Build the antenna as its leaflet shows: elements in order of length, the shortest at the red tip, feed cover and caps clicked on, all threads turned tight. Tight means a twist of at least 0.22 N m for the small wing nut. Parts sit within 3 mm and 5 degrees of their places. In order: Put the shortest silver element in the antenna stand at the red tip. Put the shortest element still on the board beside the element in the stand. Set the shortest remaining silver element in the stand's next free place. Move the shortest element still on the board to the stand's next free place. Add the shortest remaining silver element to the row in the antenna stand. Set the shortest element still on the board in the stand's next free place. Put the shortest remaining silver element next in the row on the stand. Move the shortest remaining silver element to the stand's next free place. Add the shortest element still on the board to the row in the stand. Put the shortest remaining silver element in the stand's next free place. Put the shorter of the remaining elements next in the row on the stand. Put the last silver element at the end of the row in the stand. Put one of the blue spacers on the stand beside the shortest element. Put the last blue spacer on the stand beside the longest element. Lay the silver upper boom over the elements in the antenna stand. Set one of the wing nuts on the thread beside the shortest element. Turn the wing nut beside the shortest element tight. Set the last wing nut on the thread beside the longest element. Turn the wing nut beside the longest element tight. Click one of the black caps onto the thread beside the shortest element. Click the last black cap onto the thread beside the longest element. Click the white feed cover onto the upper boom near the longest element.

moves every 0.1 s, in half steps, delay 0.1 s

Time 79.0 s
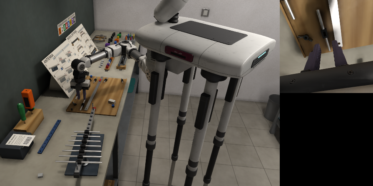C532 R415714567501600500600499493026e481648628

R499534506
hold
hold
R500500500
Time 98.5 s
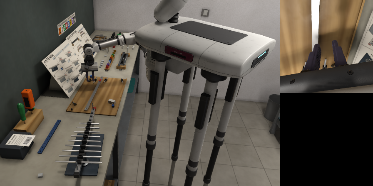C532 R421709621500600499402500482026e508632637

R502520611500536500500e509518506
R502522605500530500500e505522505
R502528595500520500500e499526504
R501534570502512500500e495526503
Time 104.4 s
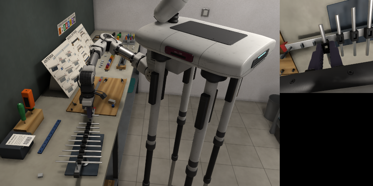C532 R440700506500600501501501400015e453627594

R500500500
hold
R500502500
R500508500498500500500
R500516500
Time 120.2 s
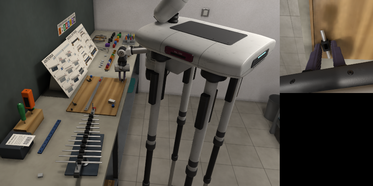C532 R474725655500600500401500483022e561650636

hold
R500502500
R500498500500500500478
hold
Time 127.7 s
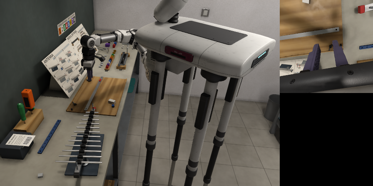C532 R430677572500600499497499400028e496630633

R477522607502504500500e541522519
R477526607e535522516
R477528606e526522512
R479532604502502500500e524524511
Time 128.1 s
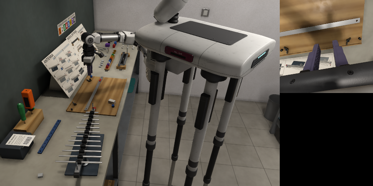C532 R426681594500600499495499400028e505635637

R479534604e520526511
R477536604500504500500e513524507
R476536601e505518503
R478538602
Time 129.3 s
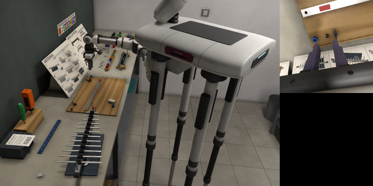C532 R414704659500600499490499400028e502649638

R488574534
R493558515
R497534503
R498514500
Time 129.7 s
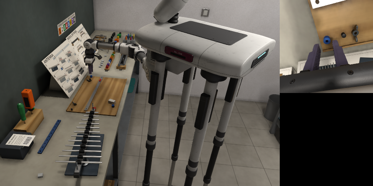C532 R412719667500600499490500400028e497657636

hold
hold
R498514498e498498500
R498528498
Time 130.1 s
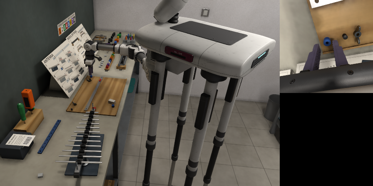C532 R412720667500600500490500400028e496658636

R498532498
R498530498
R500518498
R500506500
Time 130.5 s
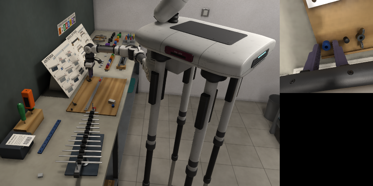C532 R412726667500600500490500400028e496660635

hold
R500500500500500500472
hold
R500500500
hold
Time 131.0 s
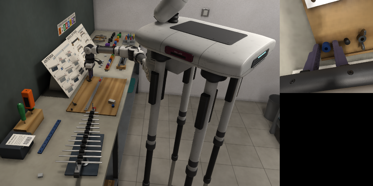C532 R412727667500600500490500400028e496660635

hold
hold
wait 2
R500482498
R499462494
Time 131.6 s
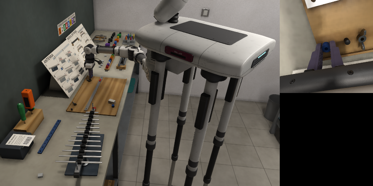C532 R412727667500600500490500400017e496660635

R500442473
R499434449e519464508
R501444422500502500500e525468509
R501460402e517476508
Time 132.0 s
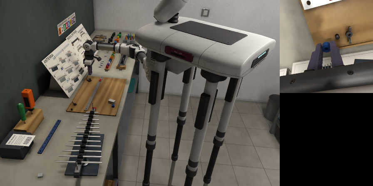C532 R411717661500600500490500400017e498655637

R499472391498502500500
R497472391
R499472389498502500500
R498472389
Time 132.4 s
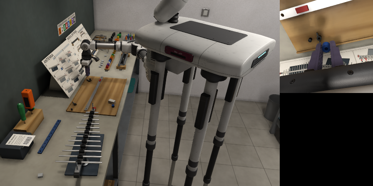C532 R411709640500600500489500401017e501652638

R499474389
R499474391498502500500e477476491
R499474391
R497472391
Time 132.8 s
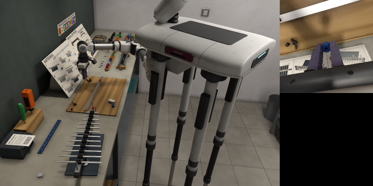C532 R410704618500600500488500401017e499649637

R497472391
R499474391500502500500
R499476389e452482475
R499478389498502500500e451482473
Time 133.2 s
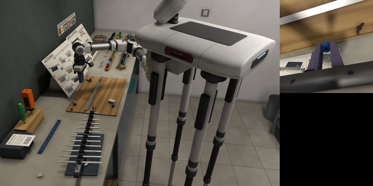C532 R410698595500600500487500401017e491646633

R498480389498502500500e448480468
R498482389
R498484389
R499486389498502500500
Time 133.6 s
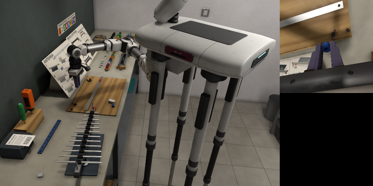C532 R409694572500600500485500401017e480642627

R499488389e440486448
R499490389500502500500
R498492387
R498494387
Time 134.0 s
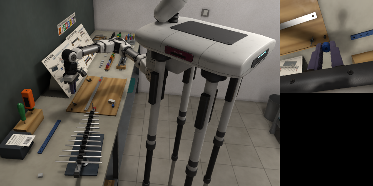C532 R408691549500600500484500401017e467639617

R498496389498502500500e444492428
R499498389e449490425
R499500393e453492424
R498500403
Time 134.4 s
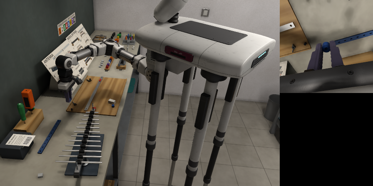C532 R407690525500600500483500401017e455638602

R500500426500502500500
R500500451
R499500475
hold
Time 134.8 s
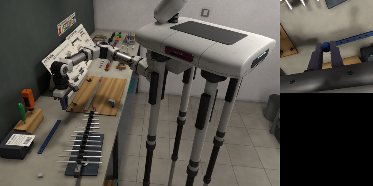C532 R407690509500600500482500402017e448638589

hold
hold
B499498505
B496492518
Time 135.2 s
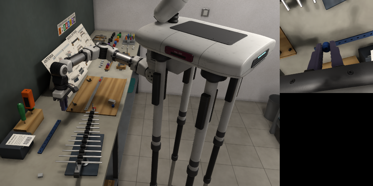C532 R407690508500600500482500402017e447638588

B492484536
B489477551
B488473560
B488473560
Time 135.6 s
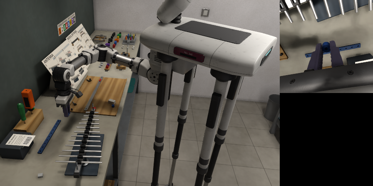C532 R415690492500600500493500400017e447638579

B489476552
B492483538
B496492519
hold
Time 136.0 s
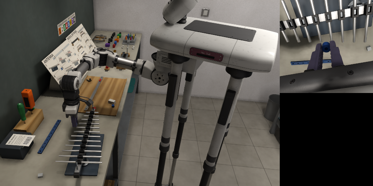C532 R429690475500600500507500400017e448638564

hold
hold
hold
hold
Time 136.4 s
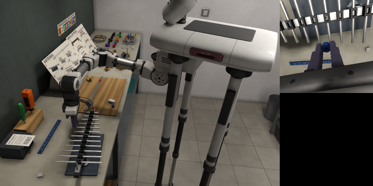C532 R428690475500600500507500400017e448638563

hold
R504498482
R511494459500502500500
R519490430
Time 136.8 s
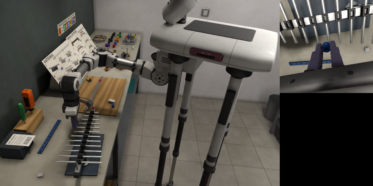C532 R429690473500600500507500400017e448638562

R524488409500504500500
R527486393e502486398
R528486389500504502500
R529486387500504502500
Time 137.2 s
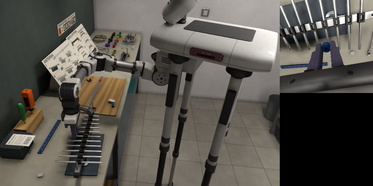C532 R433687454500600500504500400017e447636545

R529488387500504500500
R528494391498504500500
R525500403e529502404
R517512432500502502500e525502434
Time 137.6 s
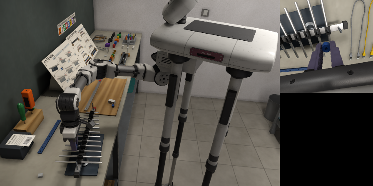C532 R439685431501600500501500400017e450636522

R508518461
R503516484
R501506496498500500500
hold
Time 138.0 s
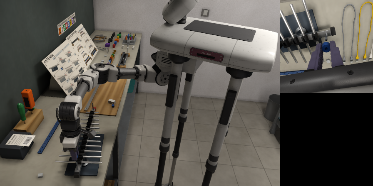C532 R440688423500600500501500400017e454637512

hold
R502514500
R502526500
R500530500
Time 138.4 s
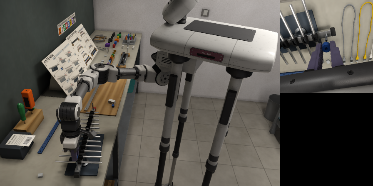C532 R441690423500600500501500400017e454638512

R500526500
R500522500
R500518500
R500512500
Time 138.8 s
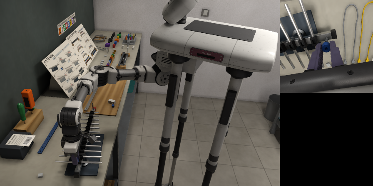C532 R440695423500600500501500400017e453641513

hold
hold
hold
R500510500
R500522500
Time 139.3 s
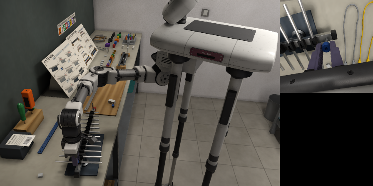C532 R441696423500600500501500400017e453642513

R500530500e498508498
R500526500
R502514500
R500506500
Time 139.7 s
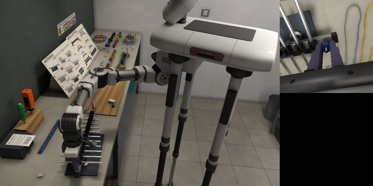C532 R441702423500600500501500400017e453643513

hold
hold
R500510500
R500520500
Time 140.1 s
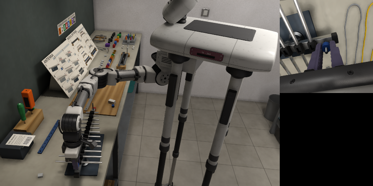C532 R441702423500600500501500400017e453644513

R500524500
R500522500
hold
hold
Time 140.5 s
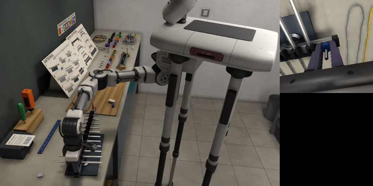C532 R441707423500600500501500400017e452646513

R500502500
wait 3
R500500500500500498510
R500500500500500498507
hold
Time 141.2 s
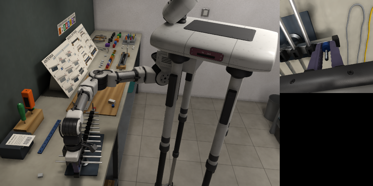C532 R441707423500600500501500400017e452647513

hold
hold
hold
R500490500
R500472500
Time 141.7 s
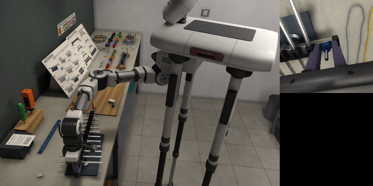C532 R441707423501600500501500400024e452647513

R501446506e501468506
R502422517500498500500e499454516
R506410538500494500504
R509418563500486500500
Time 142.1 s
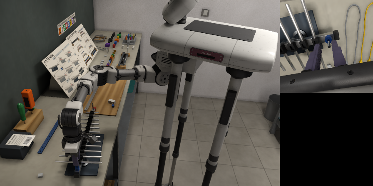C532 R441694425500600500502500400024e452641514

R512440587500482500500
R514466603500480500500e478476602
R517484612502480500500e482484611
R518496616502478500500e487496616
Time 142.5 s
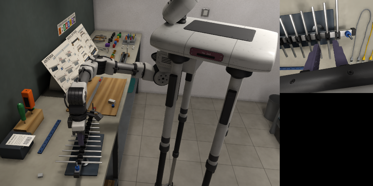C532 R444683444500600499514500401028e449634531

R518506616500478498500e492508611
R516510614500478498500e500508615
R516514614500478498500
R516516614502478500500
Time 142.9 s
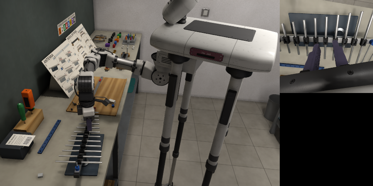C532 R448684467500600499529499404028e447634555

R516520614502480498500
R516522614502480498500e528520608
R516526614500478498500e537520610
R517528612500478500500
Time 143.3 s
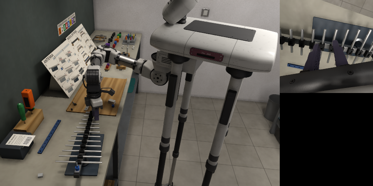C532 R452688491500600500543500410028e452638578

R517528610500478500500
R517530610502480500500
R517530610502480498500e572528604
R515530610500480500500
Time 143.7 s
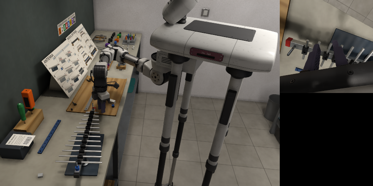C532 R456694514500600500557500418028e463645601

R515530610500478500500
R517530610502478500500
R517530610502480500500e612530580
R515530610502480500500e621524573
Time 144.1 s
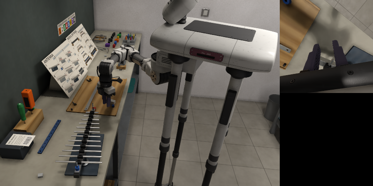C532 R460700537500600500569500427028e483652621

R515530610502480498500
R515532608502480498500
R514544597500482500500
R512560578500488500500
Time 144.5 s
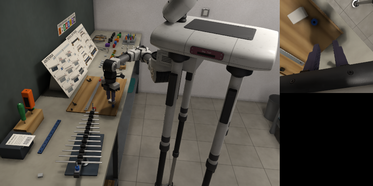C532 R463707559500600500578500438028e509658633

R507566553502494500500
R503556525502496500500
R500536508
hold
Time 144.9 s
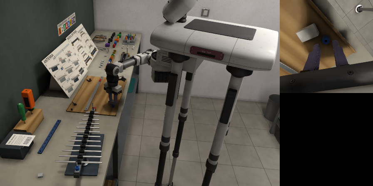C532 R465719569500600500581500442028e524665636

hold
hold
hold
R500514500
R500528500
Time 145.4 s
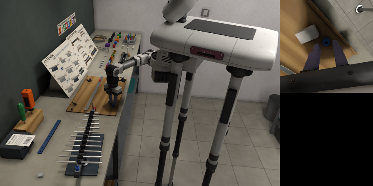C532 R465720569500600500581500442028e525666636

R500534500
R500528500
R500518500
hold
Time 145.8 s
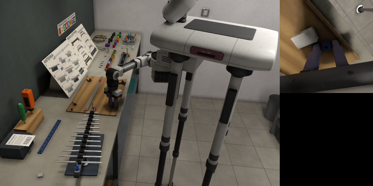C532 R465726569500600500581500442028e525669635

hold
R500500500500500500472
hold
hold
hold
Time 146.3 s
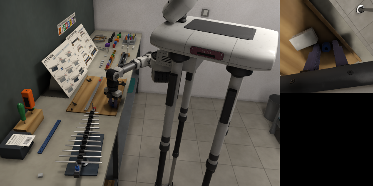C532 R465727569500600500581500442027e525669635

hold
hold
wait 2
R500482500
R498464498
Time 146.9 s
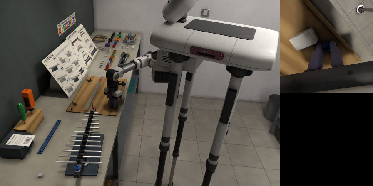C532 R465727569500600500581500442016e525669635

R496442491500504500500
R490426481500508500500
R479416467500516500500e440460495
R469418452500524500500e417456486
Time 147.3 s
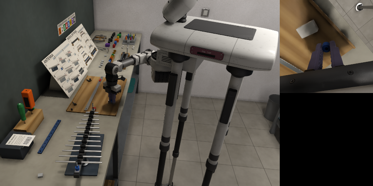C532 R463714566500600500579500439016e522665636

R463422443500530500500e408430480
R460426438498530500500
R459428434498530500500e413422465
R458434431498530500500e414432455
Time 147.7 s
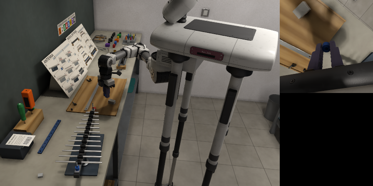C532 R455697554500600500565500424016e503652632

R454442429500530500500e415442449
R451452426500528500500e416458443
R451472426500522500500e423466440
R456490431500516500500
